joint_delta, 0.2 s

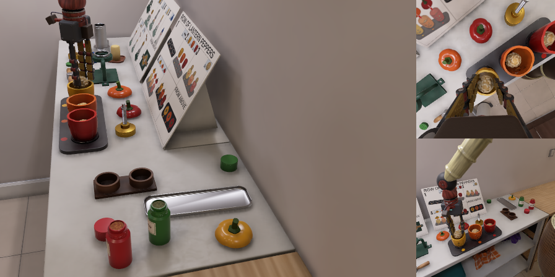R joints -56 30 26 80 0 44 86, 396 535 109, 0 0 -100, -50 -87 0, 41. Torso joints 297. Camera 478 -724 630, 22 83 -52, 97 -23 4

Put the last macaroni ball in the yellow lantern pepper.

R501502504501505489496515
